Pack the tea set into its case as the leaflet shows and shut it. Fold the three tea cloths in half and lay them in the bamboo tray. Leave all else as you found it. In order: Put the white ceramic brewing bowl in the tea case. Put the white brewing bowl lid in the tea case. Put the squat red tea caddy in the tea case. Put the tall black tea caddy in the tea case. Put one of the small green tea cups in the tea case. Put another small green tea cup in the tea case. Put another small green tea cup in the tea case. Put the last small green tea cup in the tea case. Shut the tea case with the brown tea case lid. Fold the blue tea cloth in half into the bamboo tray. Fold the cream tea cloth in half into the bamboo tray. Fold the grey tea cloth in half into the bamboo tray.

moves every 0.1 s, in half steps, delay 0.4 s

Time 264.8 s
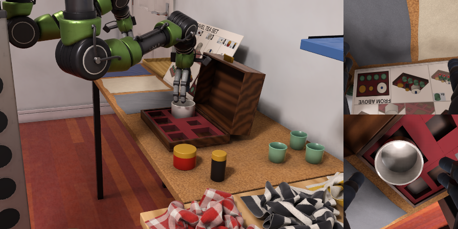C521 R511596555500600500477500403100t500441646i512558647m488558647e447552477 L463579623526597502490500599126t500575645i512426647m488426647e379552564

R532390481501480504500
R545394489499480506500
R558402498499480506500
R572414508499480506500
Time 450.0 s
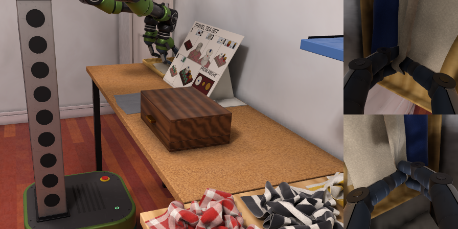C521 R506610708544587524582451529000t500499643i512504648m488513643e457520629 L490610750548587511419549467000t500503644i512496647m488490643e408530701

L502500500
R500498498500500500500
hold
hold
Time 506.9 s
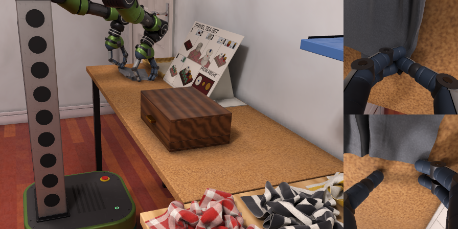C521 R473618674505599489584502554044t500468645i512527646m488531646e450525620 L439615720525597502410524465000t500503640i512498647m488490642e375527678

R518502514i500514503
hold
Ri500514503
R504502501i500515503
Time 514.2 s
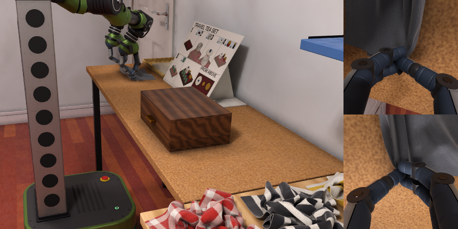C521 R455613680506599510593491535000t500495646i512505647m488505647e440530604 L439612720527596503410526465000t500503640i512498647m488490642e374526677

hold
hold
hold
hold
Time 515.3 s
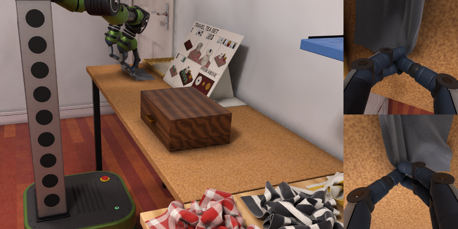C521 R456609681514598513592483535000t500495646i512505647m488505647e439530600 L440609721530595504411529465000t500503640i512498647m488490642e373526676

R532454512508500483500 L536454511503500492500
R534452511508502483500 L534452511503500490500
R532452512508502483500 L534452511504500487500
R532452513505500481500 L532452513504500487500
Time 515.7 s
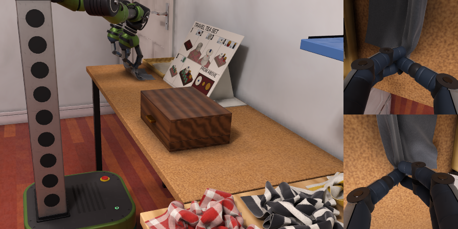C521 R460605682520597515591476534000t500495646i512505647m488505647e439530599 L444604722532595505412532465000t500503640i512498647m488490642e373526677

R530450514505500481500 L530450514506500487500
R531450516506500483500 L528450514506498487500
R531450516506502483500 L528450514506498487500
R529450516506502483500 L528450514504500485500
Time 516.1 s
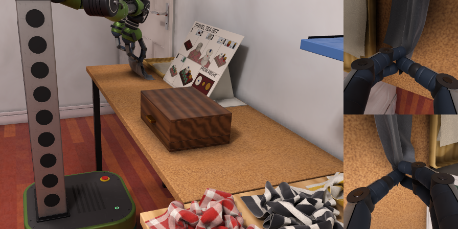C521 R465597684528594519589467532000t500495646i512505647m488505647e438530598 L450597725538592507414537466000t500503640i512498647m488490642e374527678

R529450516508500483500 L529450516504500485500
R527452516506500483500 L527450516504500485500
R525452517506500485500 L525452517504500487500
R521458517506500485500 L521458517504500489500
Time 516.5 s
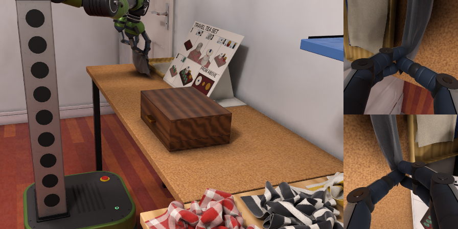C521 R471590687537590521585458531000t500495646i512505647m488505647e438530598 L455589727544589510417544467000t500503640i512498647m488490642e375527678

R516464514504500489500 L516464514505500491500
R511476508503500492500 L509476509503498493500
L505486503
hold
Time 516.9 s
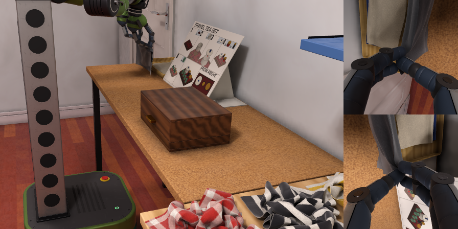C521 R475583689544587524582450529000t500495646i512505647m488505647e439530599 L459582730550586511420550468000t500503640i512498647m488490642e376527678

hold
hold
hold
hold
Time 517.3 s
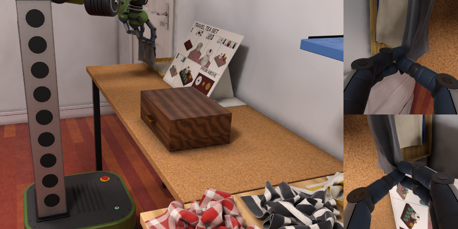C521 R477578691548584525579446528000t500495646i512505647m488505647e439530600 L461578732553584513422554468000t500503640i512498647m488490642e376527678

hold
hold
hold
hold
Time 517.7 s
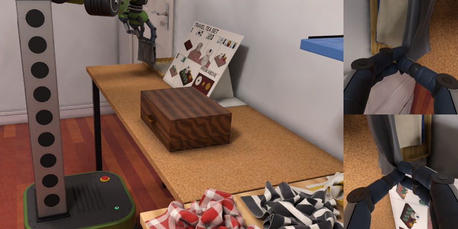C521 R477578691549584525579445528000t500495646i512505647m488505647e439530600 L462578732553584513422554468000t500503640i512498647m488490642e377527679

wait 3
R503498508 L505498507
R511498517 L513498518
R518498526 L522498529
R523500533 L527500534
R525500535 L532500536
R525498535 L532500536
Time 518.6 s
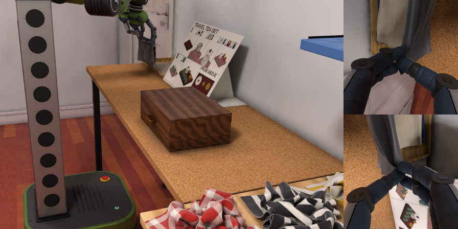C521 R477578692549584525579445528000t500495646i512505647m488505647e439530600 L462578732553584513422554468000t500503640i512498647m488490642e377527679

R527498532 L533498536
R527500530 L535498535
R529504530 L537502533
R528510526 L537508529
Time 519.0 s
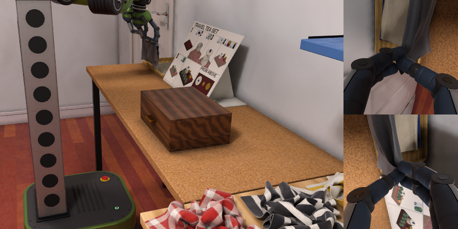C521 R481578697549584525579445528000t500495646i512505647m488505647e441529606 L466578737553584513422554468000t500503640i512498647m488490642e382529682

R523520521 L531518522
R518528514 L525526517
R511530506 L513530508
R506528501 L507530503
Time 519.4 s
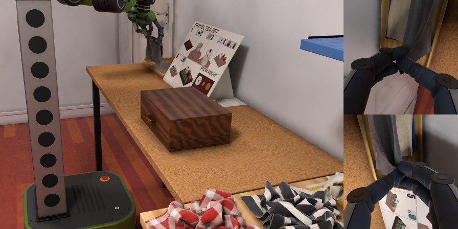C521 R486579703549584525579445528000t500495646i512505647m488505647e443528612 L472578744553584513422554468000t500503640i512498647m488490642e389530687

R506524501 L508524501
R510520501500500502500 L512520502
R515518504 L515518504500500502500
R515522504 L513522504
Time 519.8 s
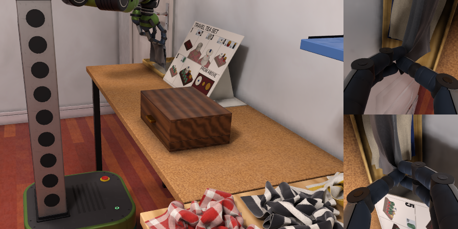C521 R489583705549584525579445528000t500495646i512505647m488505647e445527615 L476582747553584513422554468000t500503640i512498647m488490642e393531690

R510524503500500502500 L508524501
R506524501 L504526499500500502500
R502524498500500502500 L504526499
R500524498 L508526501
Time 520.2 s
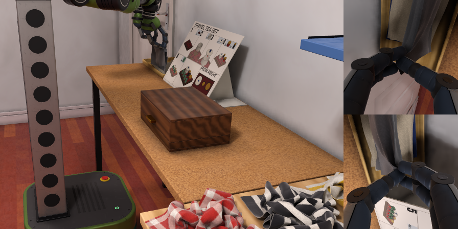C521 R490586706548584525579446528000t500495646i512505647m488505647e446527616 L478586747553584513422554468000t500503640i512498647m488490642e394531692

R502522498 L512524502498500502500
R502522498498500502500 L517522504
R504522499 L519522503
R506522501 L517522504
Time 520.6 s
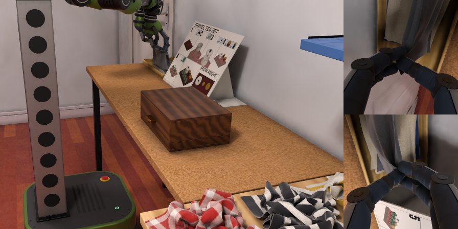C521 R492591706547584525580447528000t500495646i512505647m488505647e447526618 L479591748552584513422553468000t500503640i512498647m488490642e396531693

R510520503 L517522504
R515520504 L517520504500500502500
R517518506500500502500 L517520504
R519518505 L517518504
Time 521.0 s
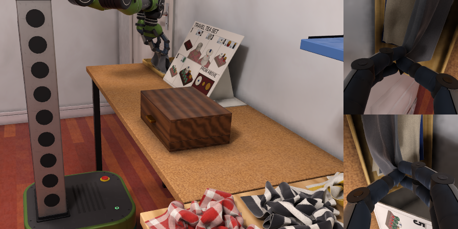C521 R492595707546585524580448529000t500495646i512505647m488505647e447526619 L482595749551585512421552467000t500503640i512498647m488490642e398531695

R521518505 L517518506
R521518505 L517518506
R521518505 L515518506500500502500
R519520505500500502500 L517518504
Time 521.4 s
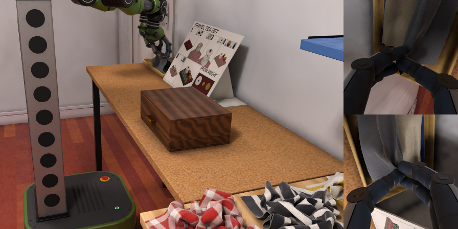C521 R494598708546585524581448529000t500495646i512505647m488505647e449525621 L484598749551585512421552467000t500503640i512498647m488490642e401531697

R519518505 L517518506
R519520505498500502500 L517518504498500502500
R521520505 L517518506
R521518505 L519518505
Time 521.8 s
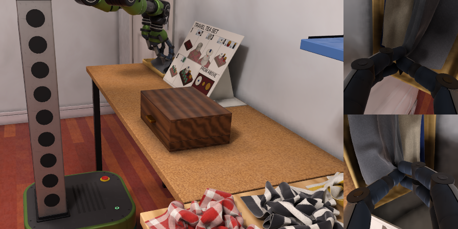C521 R498601709545586524581449529000t500495646i512505647m488505647e451523624 L487601751550586512420551467000t500503640i512498647m488490642e404530699

R521520505500500502500 L519518505
R521518505 L519518505
R519520505 L517518504500502502500
R521518505 L517518504
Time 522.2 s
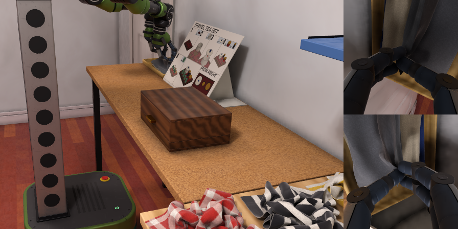C521 R501605710544586524582450529000t500495646i512505647m488505647e454521628 L490605752549586512420550467000t500503640i512498647m488490642e408530702

R519518505498500502500 L517516506500500502500
R519514505 L515516504
L510510503
hold
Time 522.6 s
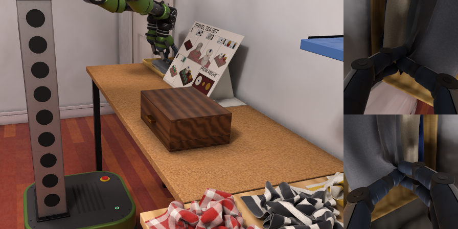C521 R505608711544587524582451529000t500495646i512505647m488505647e457519632 L493608753549587511419549467000t500503640i512498647m488490642e411529704

R500500498
hold
hold
hold
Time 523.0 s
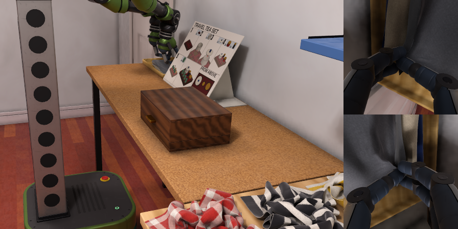C521 R508611713543587523583452529000t500495646i512505647m488505647e461515636 L496611754548587511419549467000t500503640i512498647m488490642e415528706

hold
R495494497 L493492497
R489488494502500498500 L487482494
R480480491 L478472491500500498500
R476476487501500496500 L474466488
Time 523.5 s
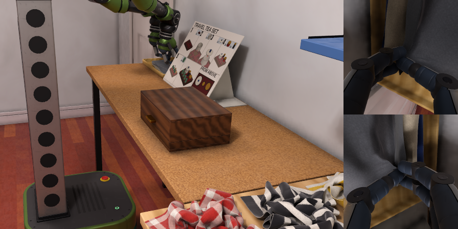C521 R508611712543587523583452529000t500495646i512505647m488505647e461515637 L496611754548587511419549467000t500503640i512498647m488490642e415528706

R474474488 L472462486501500496500
R474476488501500496500 L470462486
R476476489 L470462488501500496500
R476476489502500498500 L470462488
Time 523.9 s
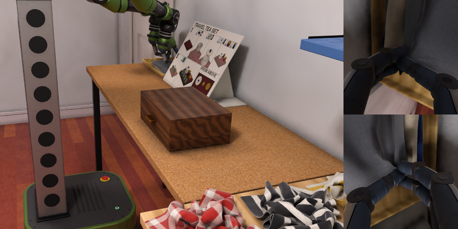C521 R507609712543587523582451529000t500495646i512505647m488505647e459516635 L494609754548587511419549467000t500503640i512498647m488490642e413529705

R474476490502500498500 L470462488502500498500
R474476490501500496500 L470462486502500498500
R474476490 L470462486502500498500
R476476489501500496500 L472460486501500496500
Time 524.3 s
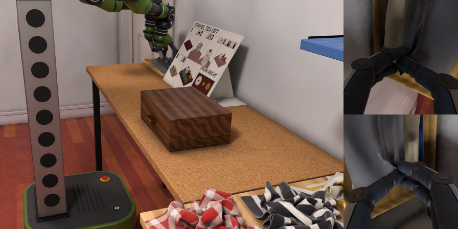C521 R503606711545586524581449529000t500495646i512505647m488505647e455520629 L490603752550586512420550467000t500503640i512498647m488490642e407530701

R476476491 L474460488
R478476491502500498500 L474458488501500496500
R481476493502500498500 L476458487
R481478493 L478460487502500498500
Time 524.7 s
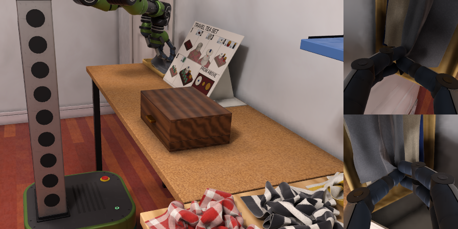C521 R499602709546585524581448529000t500495646i512505647m488505647e452523625 L486598750551585512421552468000t500503640i512498647m488490642e402531698

R483480492502500498500 L480464489
R487484494 L487470492
R495492497 L495486497
R502498500 L504500501
